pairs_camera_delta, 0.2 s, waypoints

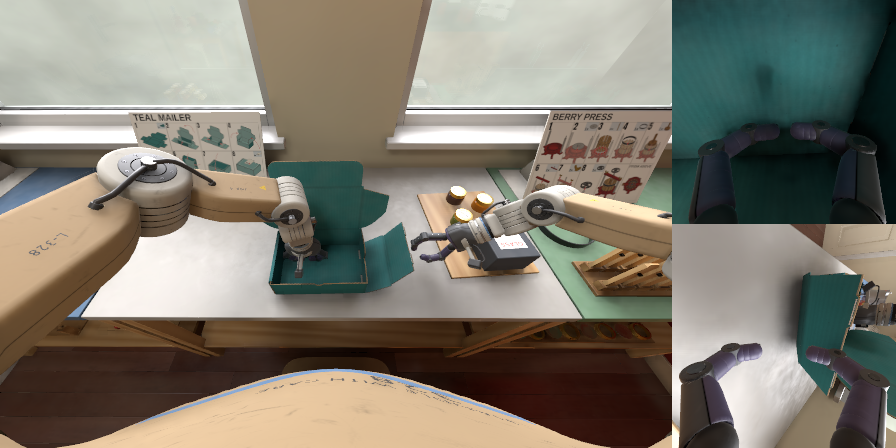R 219 82 617, -77 41 49, -64 -47 -61, 46, tips 0 -31 130, 0 31 131. L -87 110 686, 0 46 89, -100 0 0, 10, tips 0 15 125, 0 -12 126. Base. Head 0 52. Camera 1404, 0 -62 -79

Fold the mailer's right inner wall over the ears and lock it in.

R: position x=-25 y=+6 z=+7 rotation rx=+0.0 ry=-0.7 rz=+0.7 grip=+1 thumb thumb_x=+0 thumb_y=+0 thumb_z=+0 index index_x=+0 index_y=+0 index_z=+0 | L: position x=+0 y=+7 z=+6 rotation rx=-0.1 ry=+0.1 rz=-0.1 grip=+6 thumb thumb_x=+0 thumb_y=+2 thumb_z=+4 index index_x=+0 index_y=-4 index_z=+4 | base forward=+0 left=+0 turn_left=+0.0 | head pan=+0.2 tilt=-0.1
